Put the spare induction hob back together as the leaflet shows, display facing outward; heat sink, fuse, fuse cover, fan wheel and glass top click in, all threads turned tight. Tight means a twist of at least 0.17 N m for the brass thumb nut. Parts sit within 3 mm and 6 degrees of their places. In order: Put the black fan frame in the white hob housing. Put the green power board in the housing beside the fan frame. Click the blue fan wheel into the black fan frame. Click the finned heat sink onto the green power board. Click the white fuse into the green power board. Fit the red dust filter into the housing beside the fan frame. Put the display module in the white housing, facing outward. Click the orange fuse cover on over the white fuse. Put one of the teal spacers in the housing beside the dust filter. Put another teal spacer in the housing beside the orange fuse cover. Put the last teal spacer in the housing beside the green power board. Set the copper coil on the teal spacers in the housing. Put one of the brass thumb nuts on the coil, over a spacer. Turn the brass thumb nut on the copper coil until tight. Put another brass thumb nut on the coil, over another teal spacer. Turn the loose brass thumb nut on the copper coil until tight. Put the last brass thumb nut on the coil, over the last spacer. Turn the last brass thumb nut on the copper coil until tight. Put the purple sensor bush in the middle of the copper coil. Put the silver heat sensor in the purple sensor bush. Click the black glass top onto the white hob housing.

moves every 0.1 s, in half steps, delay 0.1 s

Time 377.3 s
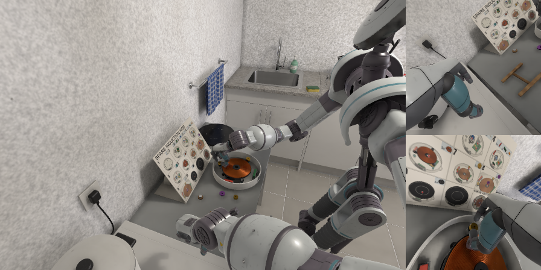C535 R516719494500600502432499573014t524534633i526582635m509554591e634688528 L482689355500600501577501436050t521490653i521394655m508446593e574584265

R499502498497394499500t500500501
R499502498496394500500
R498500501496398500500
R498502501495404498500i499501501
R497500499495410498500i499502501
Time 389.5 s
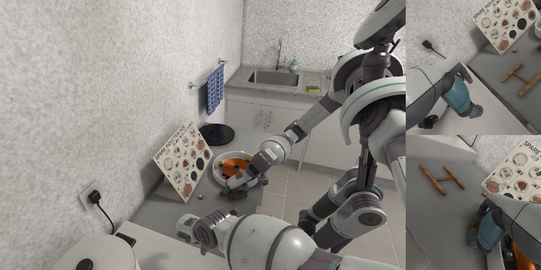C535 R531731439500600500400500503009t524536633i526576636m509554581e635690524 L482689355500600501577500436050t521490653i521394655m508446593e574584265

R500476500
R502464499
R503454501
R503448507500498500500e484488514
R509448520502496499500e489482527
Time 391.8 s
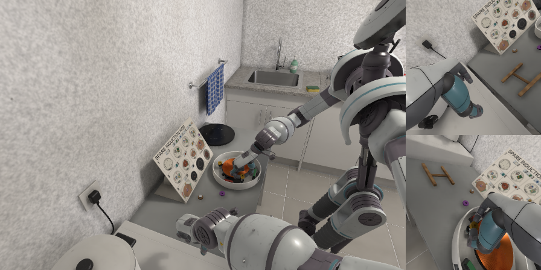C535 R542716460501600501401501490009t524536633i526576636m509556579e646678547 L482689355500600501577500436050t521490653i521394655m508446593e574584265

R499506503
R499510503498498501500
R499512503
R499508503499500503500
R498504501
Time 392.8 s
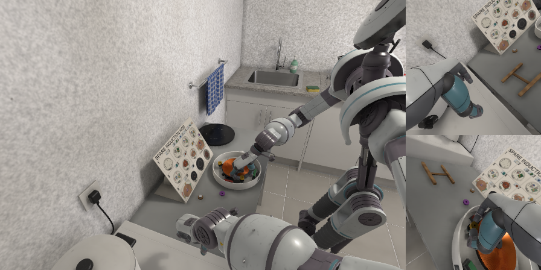C535 R542719460499600500401499489009t524536633i526576635m509556579e648678547 L482689355500600501577500436050t521490653i521394655m508446593e574584265

R500504500
R500508500
R500510500
R500510500
R500500500
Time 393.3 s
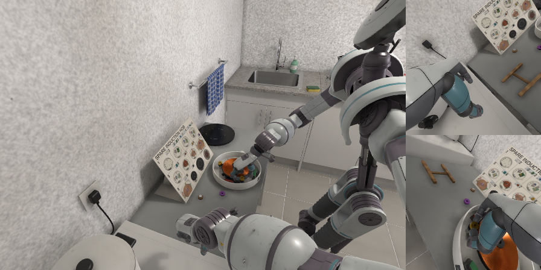C535 R542720460499600500401499489009t524536633i527576635m509556579e648678547 L482689355500600501577501436050t521490653i521394655m508446593e574584265

R500498500
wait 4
R500498500t500503499i500497499
Rt500501500i500499500
Rt500499500i500500499
Ri500500499
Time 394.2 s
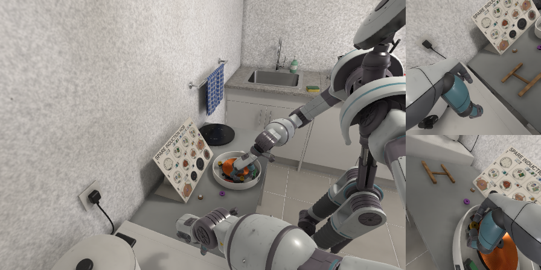C535 R542720460499600500401499489011t524535634i526577635m509556579e648678547 L482689355500600501577500436050t521490653i521394655m508446593e574584265

Rt500499500i500501500
Rt500499500i500501500
R500500500502504499500t500497500i500503500
R502502499502508499500t500495500i499504500
Rt500497500i499505500m500499503
Rt500501500m500499507
R498500501m500498509
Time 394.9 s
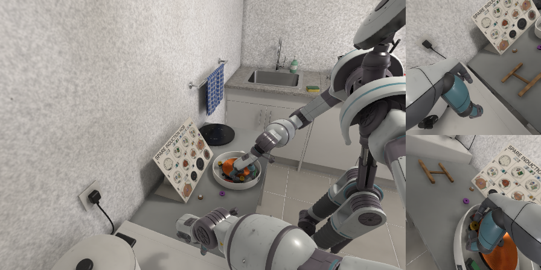C535 R542720460500600501400500493018t524530634i526583635m509555581e648680545 L482689355500600501577500436050t521490653i521394655m508446593e574584265

Rm500500509
Rm500500506
Rm500501504
R502500499502504499500t500503499i500497500
R502500499502510499500t500505499i500495500
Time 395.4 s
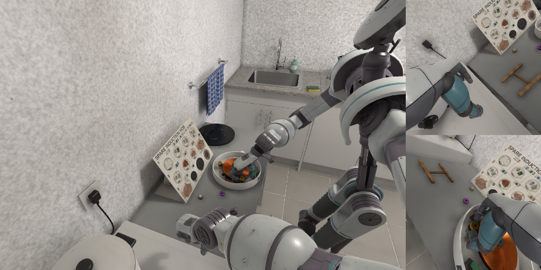C535 R542720460500600501400500493016t524532634i526583635m509554592e648680545 L482689355500600501577500436050t521490653i521394655m508446593e574584265

R500500500500512500500
Rt500503500i500495500
Rt501497500i501495500
Rt501498500i500499500
R500502500500520500500t500501499i500499499m500500499
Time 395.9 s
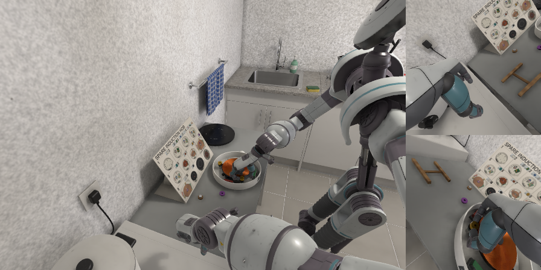C535 R542720460500600501400500499011t524534633i526577636m509555592e648681543 L482689355500600501577501436050t521490653i521394655m508446593e574584265

R502500499500556500500t500504499i500497498m500500496e504546434
R504500498501582502500
R503498496503592501500t501503499m500500496e491570376
R503500496503596501500t501504499m500500496
R501500497503596501500i500497499m500500496e474554364
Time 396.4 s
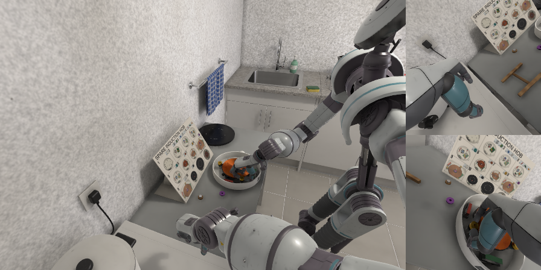C535 R543720461500600500415500553009t524536633i526576635m509555588e649692526 L482689355500600501577500436050t521490653i521394655m508446593e574584265

R501498497504584500500t501505498i501495498m500500496
R498498496504566500500t502506498m500500496e496538360
R496498497504552500500m500500496e528540324
R499498498504548500500m500500496e537530310
R502500499504540500500m500501497e523514350
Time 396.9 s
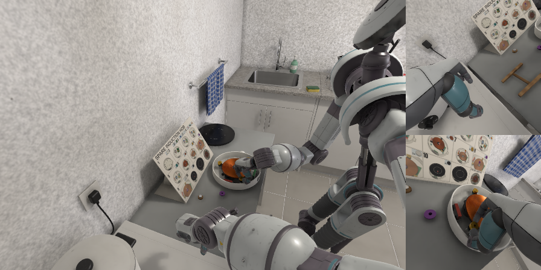C535 R543720460500600500463500593009t524536633i527576635m509555581e649704489 L482689355500600501577500436050t521490653i521394655m508446593e574584265

hold
R501500502
hold
R501500502
Rt500503499i500497499
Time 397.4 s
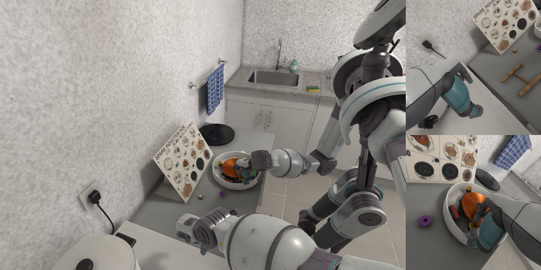C535 R543720460500600501475499597009t524536633i527576635m509556579e652706470 L482689355500600501577500436050t521490653i521394655m508446593e574584265

Rt500501500i500499500
R501498502t500499500i500501500
hold
Rt500499499i500501499
Rt500499500i500502500
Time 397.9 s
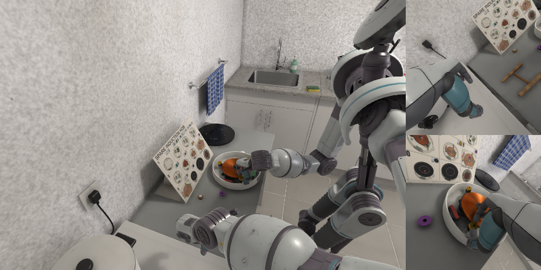C535 R544720460500600501475499597011t524535633i526577635m509556579e652706471 L482689355500600501577500436050t521490653i521394655m508446593e574584265

R500500500500504500500t500496500i500505500e500500487
R499502498500508500500t500495500e503500472
R499504498500488500500t499496499e513500499
R498504501501442497500
R499504503501406497500t500497501
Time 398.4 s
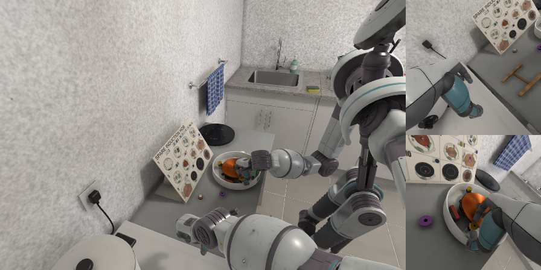C535 R543720460500600501470499595018t524531632i526582635m509556579e653706468 L482689355500600501577501436050t521490653i521394655m508446593e574584265

R500504504500390500500t500498500e548488659
R499504503498388501500
R498504501497388499500t499499500e524460679
R499500498497388499500t499500500
R497500499497388499500
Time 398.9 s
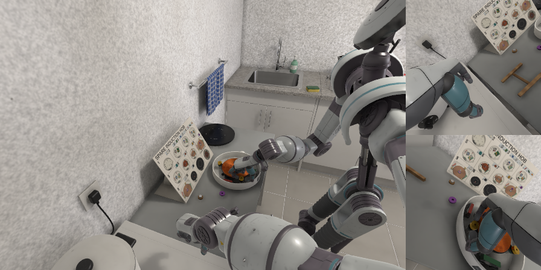C535 R543720460501600503408500540020t524529632i526582635m509556579e661702505 L482689355500600501577500436050t521490653i521394655m508446593e574584265

R497500499495388498500t500502501i499501500m500499503
R498500501495388498500t500503501m500499507
R498500501494390496500m500500507
R498500501494394496500m500500508
R497498499494398496500m500500507
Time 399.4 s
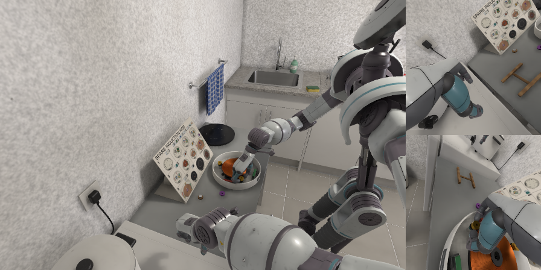C535 R542720460499600504422502438016t524532633i526582635m509555586e651682543 L482689355500600501577500436050t521490653i521394655m508446593e574584265

R500502496496398495500i500502501e414438543
R504506494497398495500
R505508496499394494500i500502501
R505510496501390493500
R505510496502388495500i499504503
